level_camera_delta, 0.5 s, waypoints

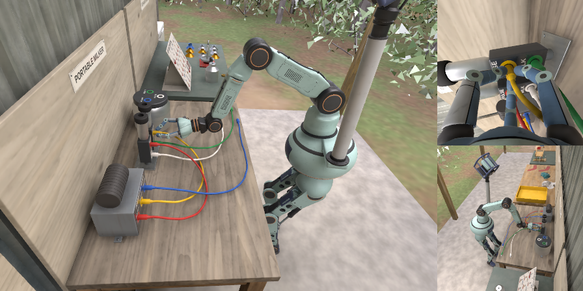R -213 672 903, -97 19 -17, 25 79 -56, 15, tips 0 -14 145, 13 9 147, -13 10 146. Base. Camera 1607, 5 63 78, 100 -8 0

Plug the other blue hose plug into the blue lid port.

R515485511500500500520t500489501i509504500m490503500 B500500500
